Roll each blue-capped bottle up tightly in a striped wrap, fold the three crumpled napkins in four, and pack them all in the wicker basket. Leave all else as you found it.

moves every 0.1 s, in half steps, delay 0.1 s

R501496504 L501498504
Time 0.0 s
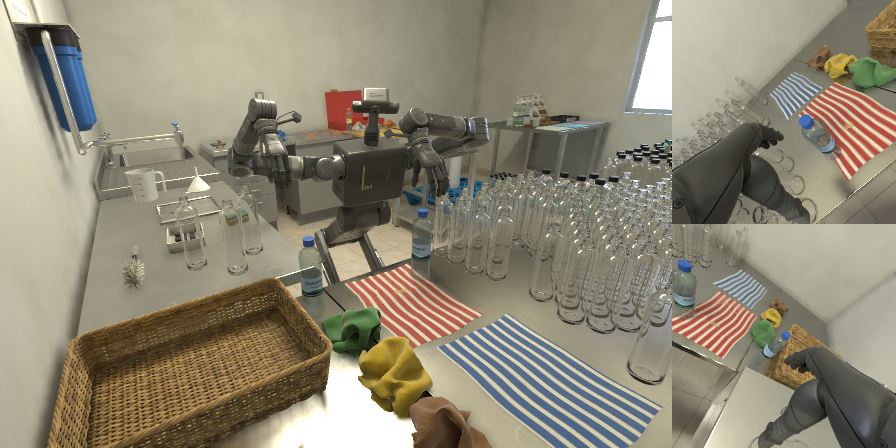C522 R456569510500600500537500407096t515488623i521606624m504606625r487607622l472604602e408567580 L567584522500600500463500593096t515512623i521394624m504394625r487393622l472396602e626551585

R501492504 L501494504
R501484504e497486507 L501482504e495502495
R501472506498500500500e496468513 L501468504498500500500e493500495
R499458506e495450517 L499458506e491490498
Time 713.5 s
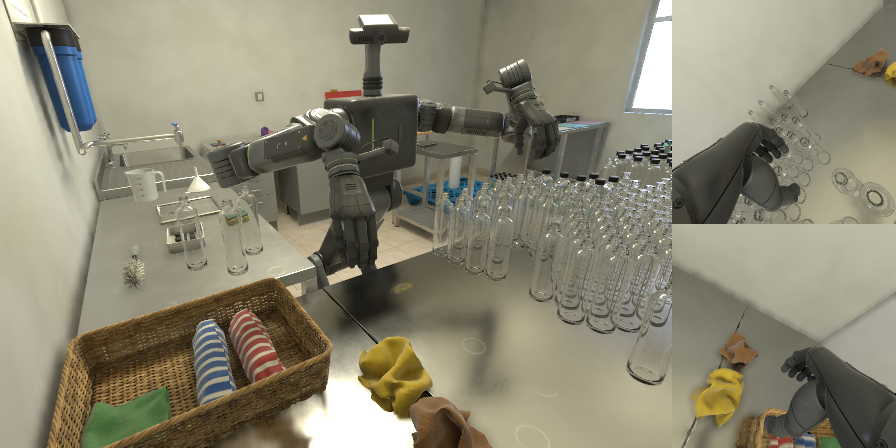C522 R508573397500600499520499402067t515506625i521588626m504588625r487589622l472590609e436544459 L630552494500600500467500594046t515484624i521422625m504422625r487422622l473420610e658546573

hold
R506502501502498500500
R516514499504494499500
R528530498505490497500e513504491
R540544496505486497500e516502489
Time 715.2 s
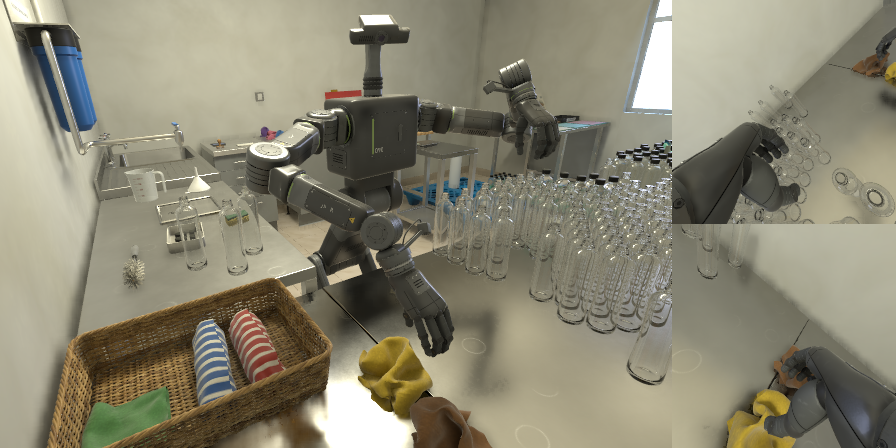C522 R540619391503600508560504420067t515506625i521588626m504588625r487589622l472590609e459544447 L630552494500600500467500594046t515484624i521422625m504422625r487422622l473420610e658546573

R503526475488490502500e531486490
R500516480488492502500e521488494
R499508486492494502500e517492494
R498504492494496501500e508494498
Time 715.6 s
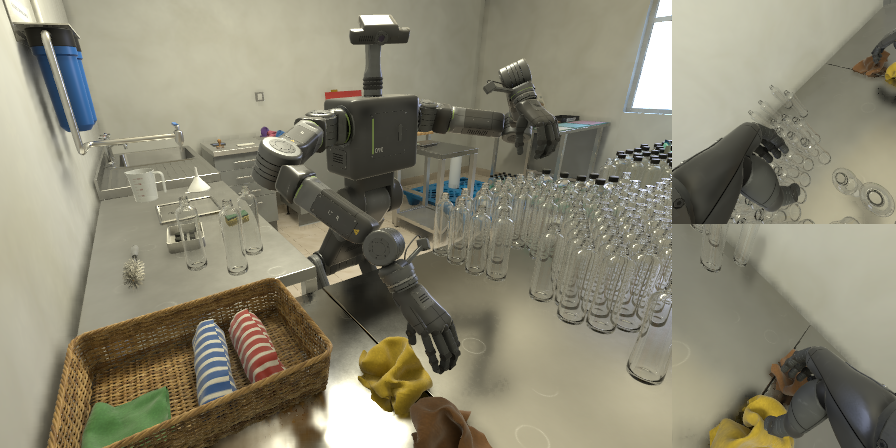C522 R540624386501600500566499425067t515506625i521588626m504588625r487589621l472590609e465542444 L630552494500600500467500594046t515484624i521422625m504422625r487422622l473420610e658546573

R499500496
hold
hold
hold
R500502502t500501500m500499500r500498500l500499500
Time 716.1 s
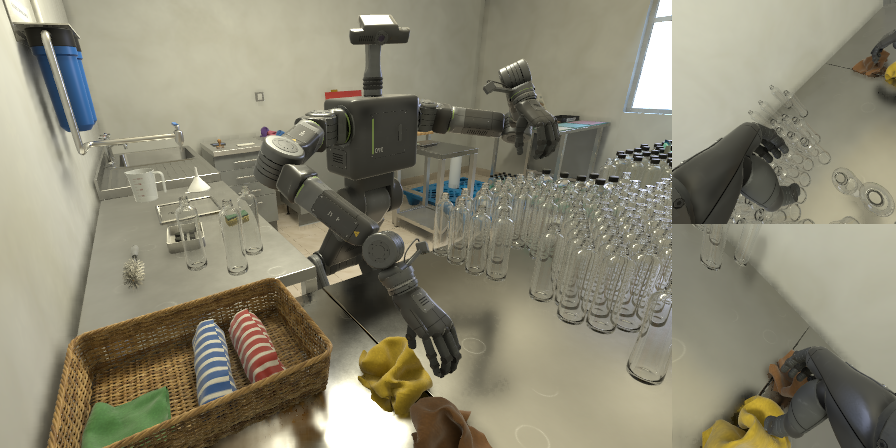C522 R540624385501600499567498425067t515506625i521588626m504588625r487589622l472590609e466541444 L630552494500600500467500594046t515484624i521422625m504422625r487422622l473420610e658546573

R500508498t500507500i500497500m500498500r500495500l500495500
R501516496t500504500i500496500m500495500
R501522494t500504500i500495500m500495500r500495500l500495500
R501526494t500504500i500495500m500495500r500495500l500495500
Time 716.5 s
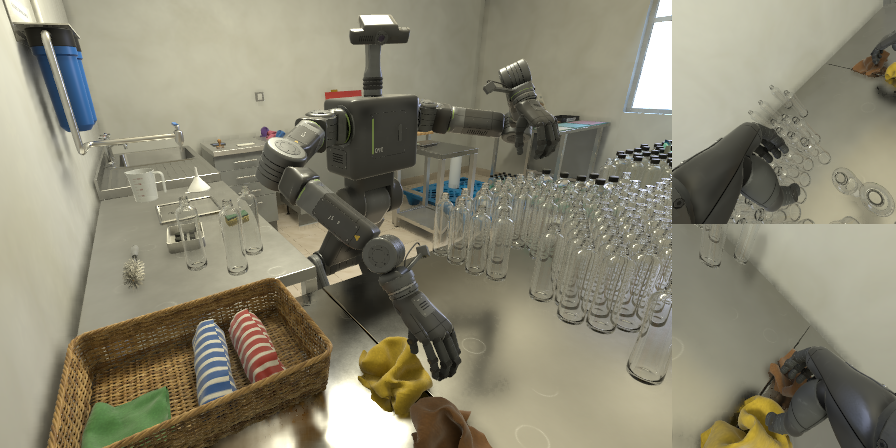C522 R540627384501600499567499425060t515510625i521585626m504585625r487584622l473585609e467542444 L630552494500600500467500594046t515484624i521422625m504422625r487422622l473420610e658546573

R501528496i500495500m500495500r500495500l500494500
R500532498t500504500i500495500m500495500r500495500l500495500
R498532500t500504500i500495500m500495500r500495500l500496500
R496532503t500504500i500495500m500495500
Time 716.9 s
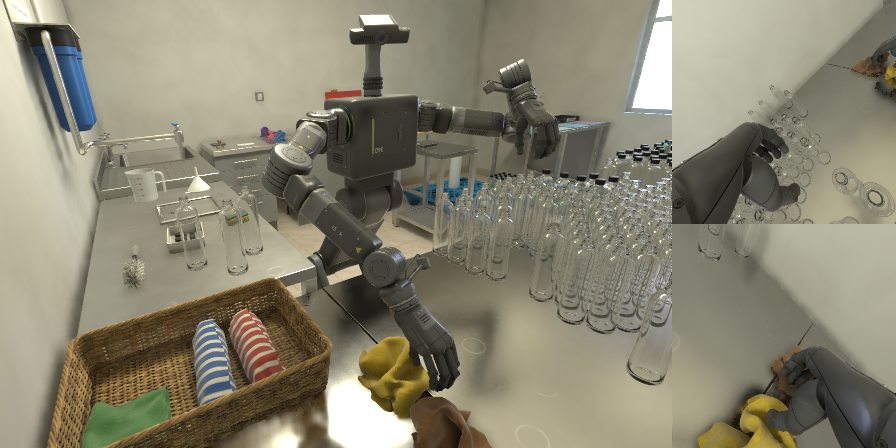C522 R540634383501600499567499425049t515515625i521578626m504578625r487578622l473578609e470546444 L630552494500600500467500594046t515484624i521422625m504422625r487422622l473420610e658546573

R495530507t500504500i500495500m500496500r500497500l500498500
R495530507t500501500i500499500m500499500
R495530507t500509498i500495499m500498499r500494500l500494500
R497528507t500502500i500499500m500499500r500499500l500499500
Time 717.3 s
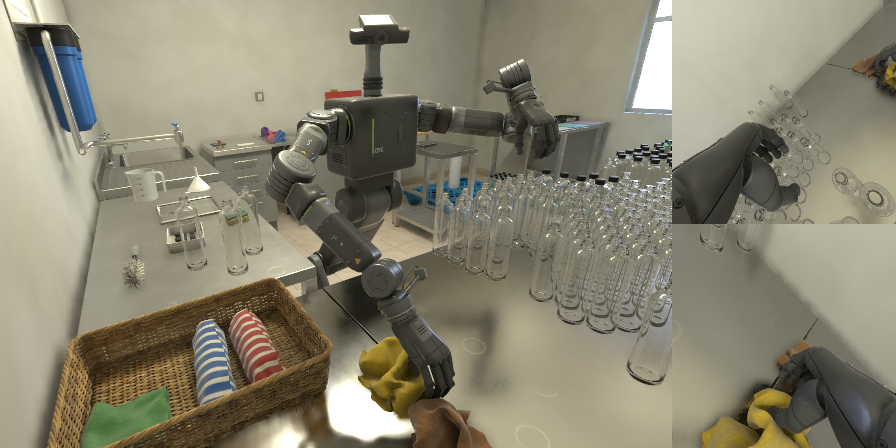C522 R540640383501600499567499425041t515518625i521574626m504574625r487574622l473576609e472550444 L630552494500600500467500594046t515484624i521422625m504422625r487422622l473420610e658546573

R497526505t500504500i500497500m500498500r500496500l500496500
R499520504t500498500i500501500m500500501r500502500l500503500
R498514502t500501500i500499500m500498500r501500500l499500500
R498506502t500503500i500498500m500499500r500496500l500496500
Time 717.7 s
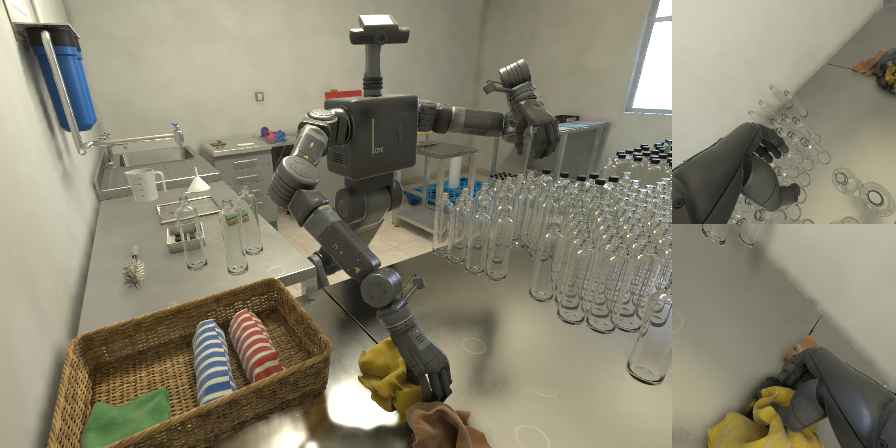C522 R539645384501600499567498425035t515522624i521572625m504573626r487572622l473574609e473553444 L630552494500600500467500594046t515484624i521422625m504422625r487422622l473420610e658546573

Rt500501500i500498500m500497499r500498500l500498500
R499500504t500503500m500498500r500495500l500495500
Rt501511498i500495499m500496499
R496500503t500503500i500496500m500496500r500498500l500498500
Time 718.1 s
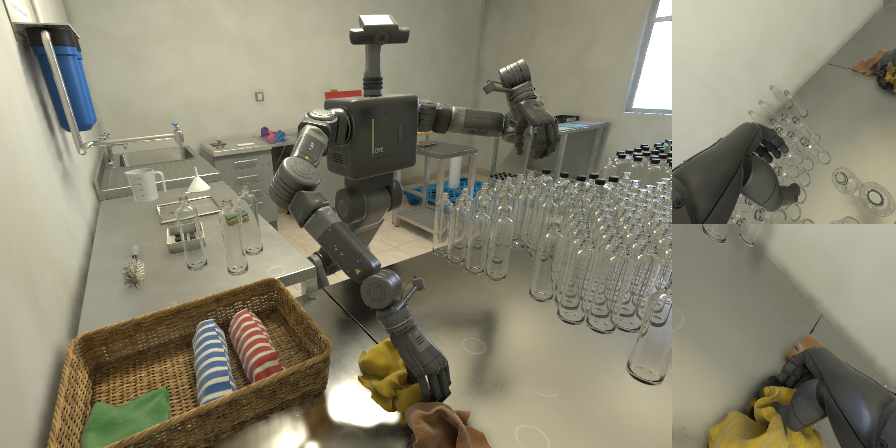C522 R539646384501600499567498425030t515525624i521570625m504570625r488567622l472570609e474554445 L630552494500600500467500594046t515484624i521422625m504422625r487422622l473420610e658546573

R496498503500500498500t500505499i500497500m500498500r500498500l500497500
Rt501514496i499491498m500495499r500497500l500497500e500494498
Rt503526490i499485495m500492497r500496500l500496500
R500496502t503523491i499487496m500492498l500497500
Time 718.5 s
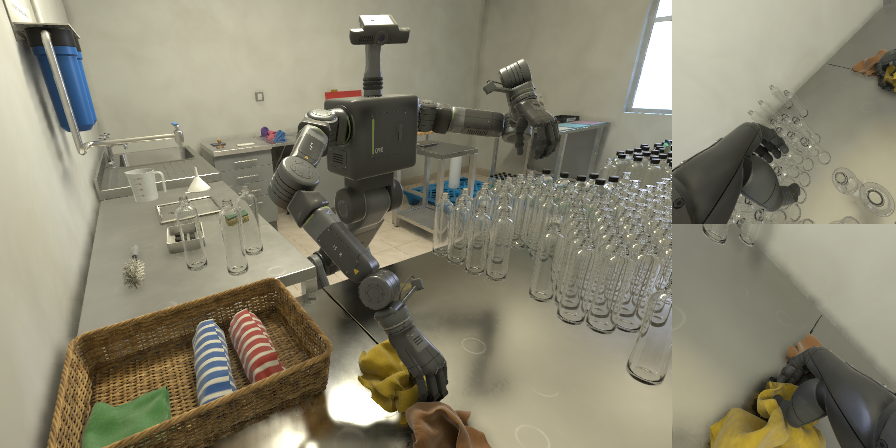C522 R539646384502600499567498425010t516538621i521561624m504565624r488564622l472566609e473553445 L630552494500600500467500594046t515484624i521422625m504422625r487422622l473420610e658546573

R499498504i500491497m500494499r500496500l500497500
R499498504498500500500t501512495i500490497l500497500
Rt501513495i500488496m500496499r500496500l500496500
R498498502i499487496m501496499r500497500
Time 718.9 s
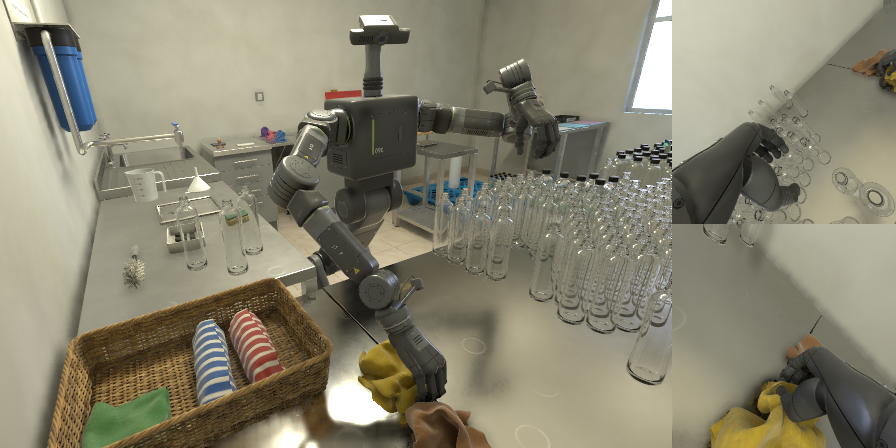C522 R539646385502600498567497426000t517546619i521560624m504559623r488560622l472562609e473553444 L630552494500600500467500594046t515484624i521422625m504422625r487422622l473420610e658546573

R498498502500500498500t501514494i499486495m501495499r500497500l500497500
Ri499485495
Rt501515493i500484495m500494498r500498500l500498500
R499498504r500498500l500498500
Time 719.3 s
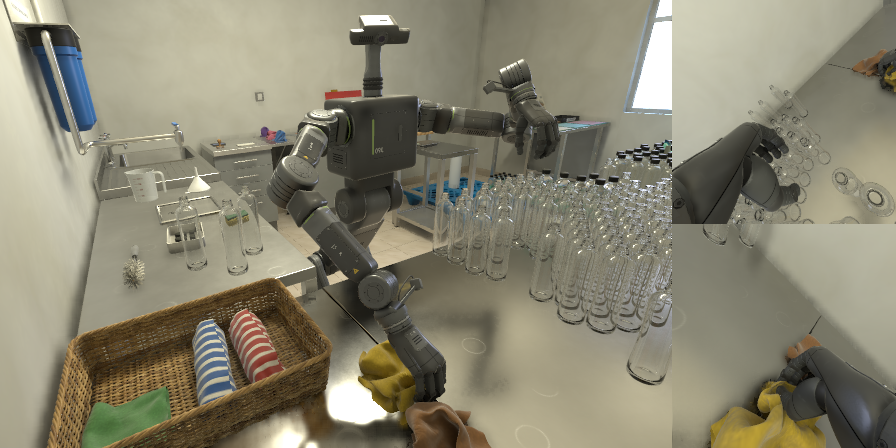C522 R539646385502600498567497425000t517547620i520560625m505558624r488556622l472558609e473553445 L630552494500600500467500594046t515484624i521422625m504422625r487422622l473420610e658546573

Rt501516492i499483494m500494498r500498500l500498500
Rt501517492m500494498r500498500l500498500
R500496502i499482493m500494498
R500492502l500499500
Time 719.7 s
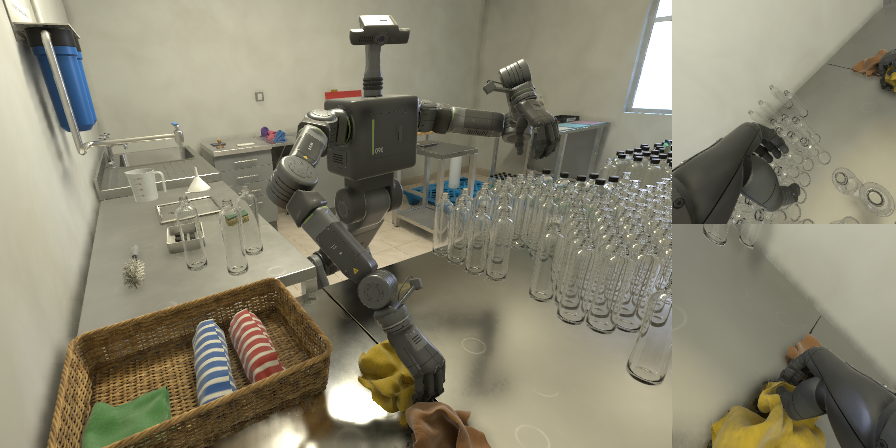C522 R539646385502600498567497425000t517547620i520560625m504557624r488554622l472556609e472553445 L630552494500600500467500594046t515484624i521422625m504422625r487422622l473420610e658546573

R500484502t502518491m501493497r500499500l500499500
R500474502l500499500
R500468502i498481493r500499500
R498462502
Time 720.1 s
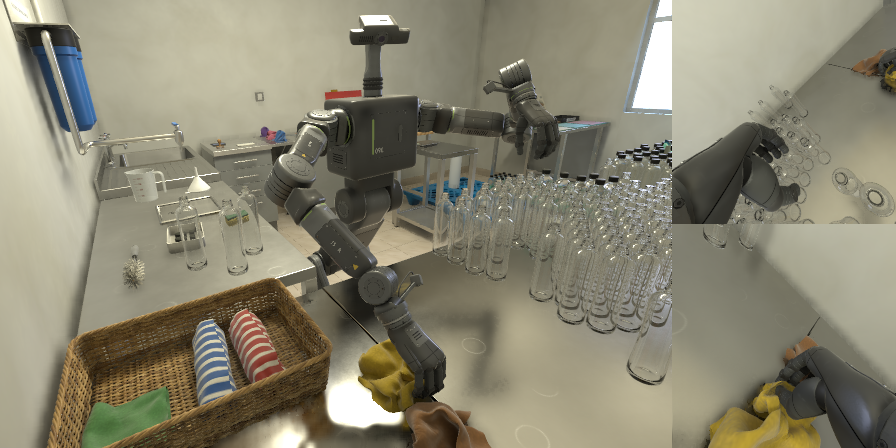C522 R539643385502600498567497426000t518547620i522560626m504555624r488553622l472555609e471552444 L630552494500600500467500594046t515484624i521422625m504422625r487422622l473420610e658546573

R498460502r500499500l500499500
R501458504
R499458504m500494498
R500458508t501519491
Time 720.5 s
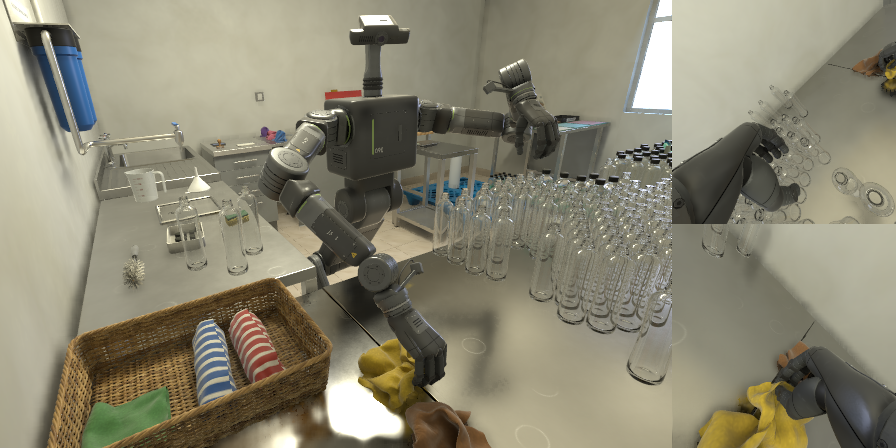C522 R539636385502600498567497426000t518547620i522560626m505555624r488552622l473554609e468548444 L630552494500600500467500594046t515484624i521422625m504422625r487422622l473420610e658546573

R498460513
R499464516i497480492r500499500l500499500
R499468516t501519490m500494497
R499476515e488484502
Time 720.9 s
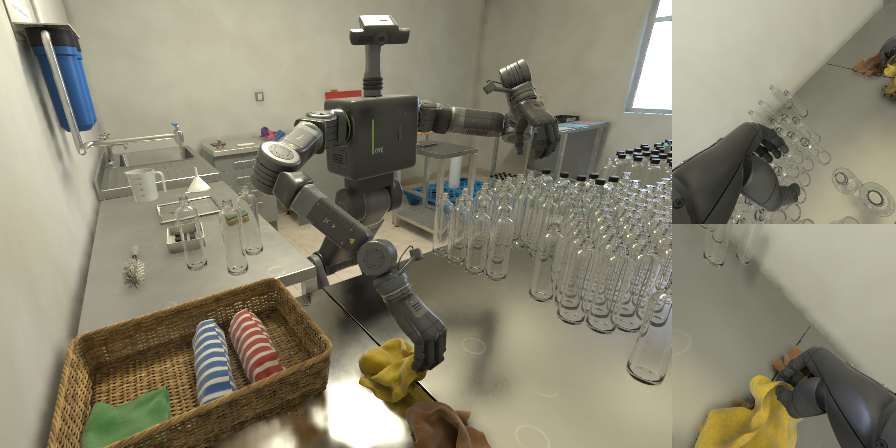C522 R538628387502600498567497425000t517547621i520560626m504554624r488552622l473553609e464544445 L630552494500600500467500594046t515484624i521422625m504422625r487422622l473420610e658546573

R500480510e492488502
R500488508i501479492e496490501
hold
hold
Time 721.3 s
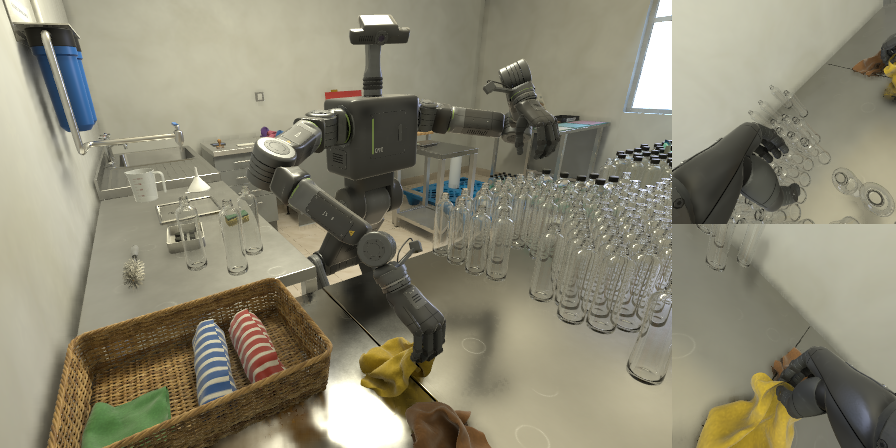C522 R538626389502600498567497426000t517547621i521560626m504552624r488551622l473553609e462542445 L630552494500600500467500594046t515484624i521422625m504422625r487422622l473420610e658546573

Rt501519490r500499500
hold
hold
hold
R499482504
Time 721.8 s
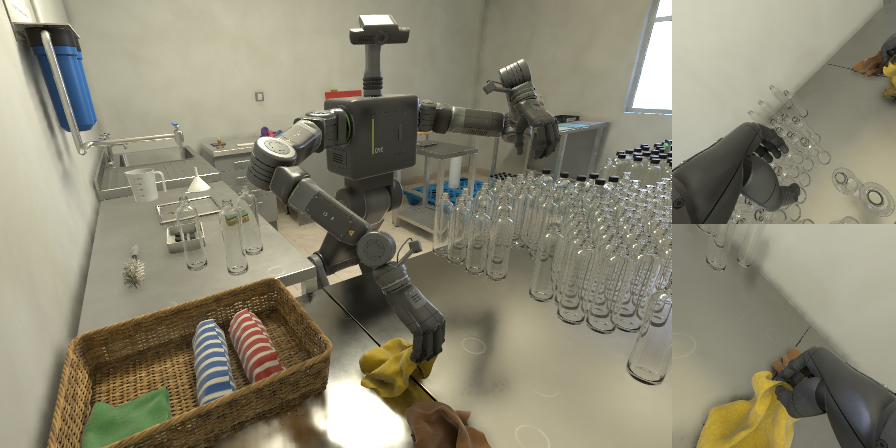C522 R538626389502600498567497426000t518547621i522560626m504552623r488550622l473553609e462542445 L630552494500600500467500594046t515484624i521422625m504422625r487422622l473420610e658546573

R498464509
R497442515498502500500
R498430521
R498414523498502498500
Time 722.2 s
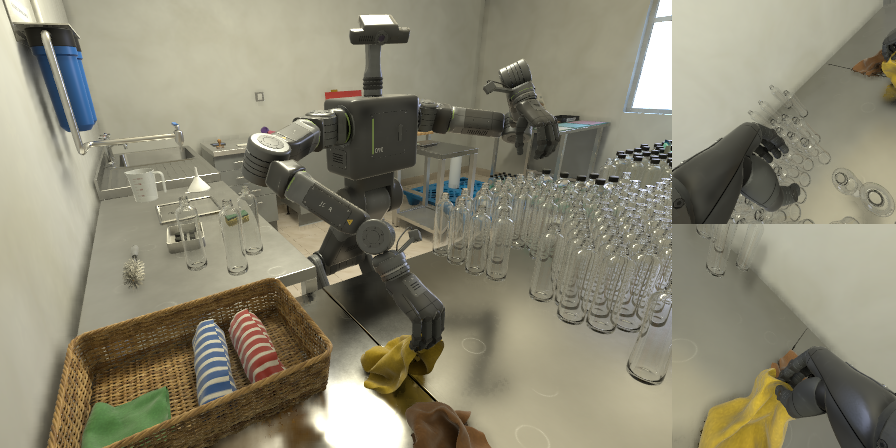C522 R538618390502600497566496425000t518547621i522560626m504552623r488550622l473553609e459539446 L630552494500600500467500594046t515484624i521422625m504422625r487422622l473420610e658546573

R501406526500504498500
R501402526e472464512
R504402528500504500500e478464511 Le500498500
R508402527500504500500e484466509
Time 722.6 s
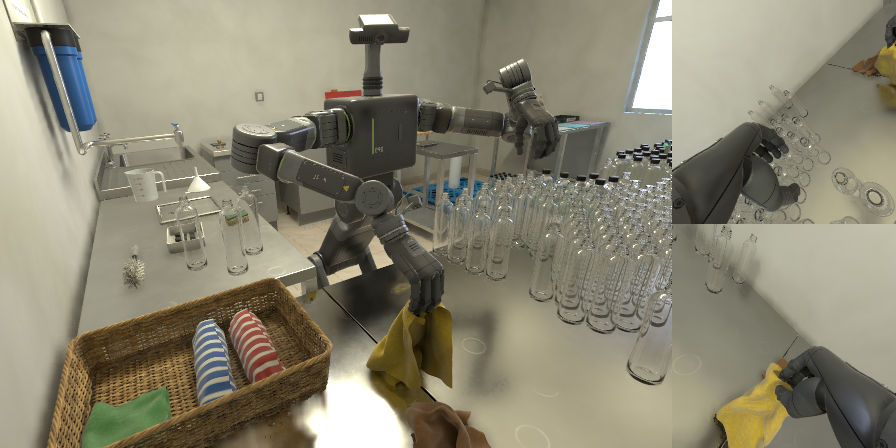C522 R538600395503600496564495424000t518547621i522560626m504552623r488550622l473553609e452533449 L630552494500600500467500594046t515484624i521422625m504422625r487422622l473420610e658546573

R512404530500504498500e491474506
R516402529498506498500e495470505
R520404531498506498500e504470501
R527408531498506500500e514470497
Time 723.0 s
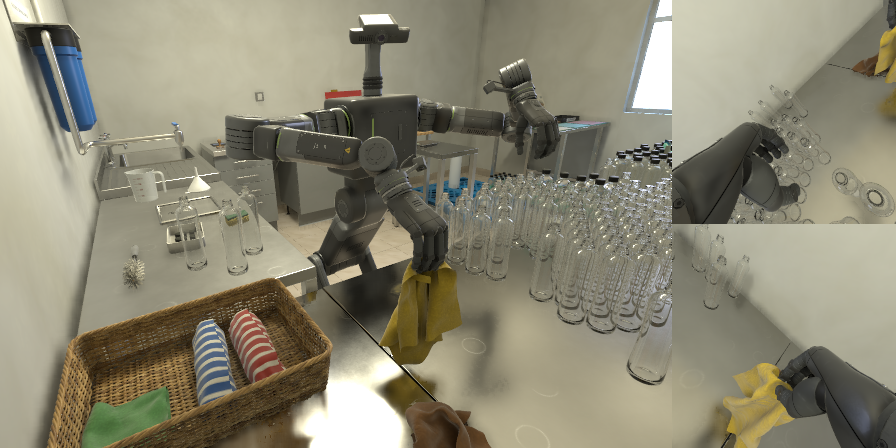C522 R540581400504600495561493421000t518547621i522560626m504552623r488550622l473553609e450527450 L630552494500600500467500594046t515484624i521422625m504422625r487422622l473420610e658545573

R529408533500506500500e520466496
R531408534500506500500e524462495
R531410534498506498500e527464494
R533408534498506498500e528460496
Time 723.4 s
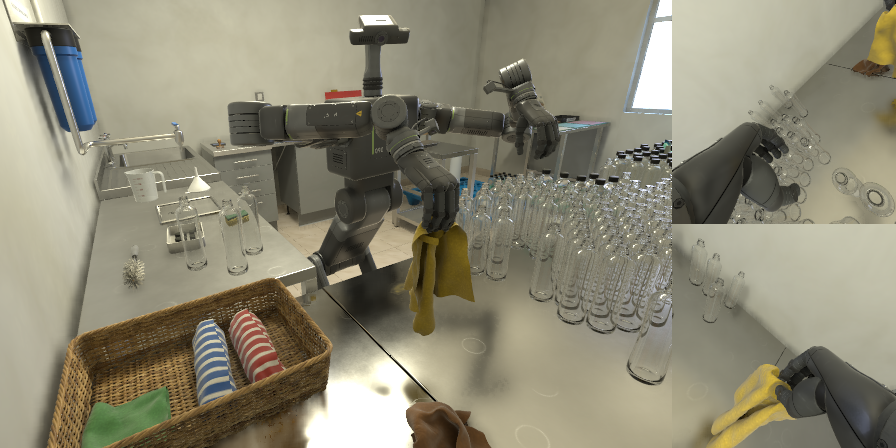C522 R546563406504600494558493419000t518547621i522560626m504552623r488550622l473553609e453521450 L630552494500600500467500594046t515484624i521422625m504422625r487422622l473420610e658546573

R531410534498506498500
R529408533
R529406533498504498500
R529408533
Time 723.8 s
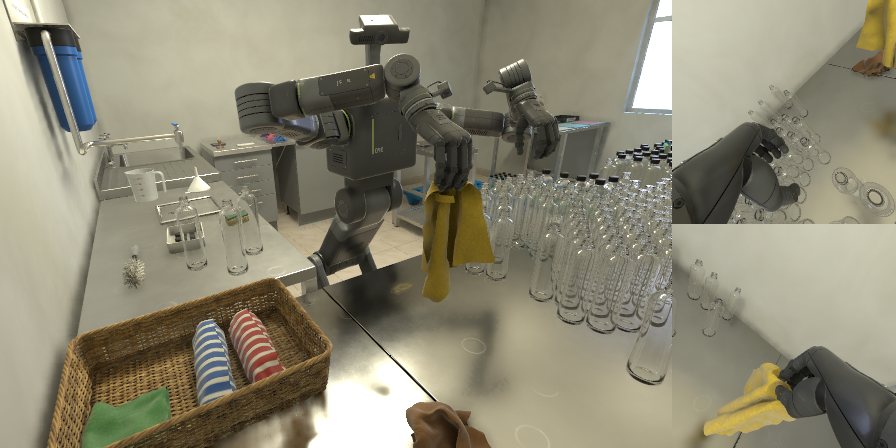C522 R553545413505600492555491417000t518547621i522560626m504552623r488550622l473553609e458513449 L630552494500600500467500594046t515484624i521422625m504422625r487422622l473420610e658546573

R531408534498502498500e536448507
R531412534498502498500
R531410534496502499500
R529418533496502499500
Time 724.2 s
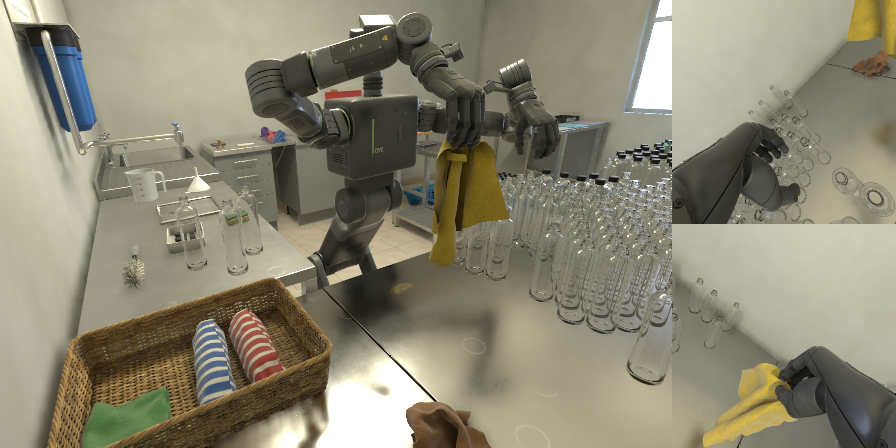C522 R559527419506599491553489416000t518547621i522560626m504552623r488550622l473553609e465503450 L630552494500600500467500594046t515484624i521422625m504422625r487422622l473420610e658546573

R526426529
R519442523498502498500
R514456518
R506476511
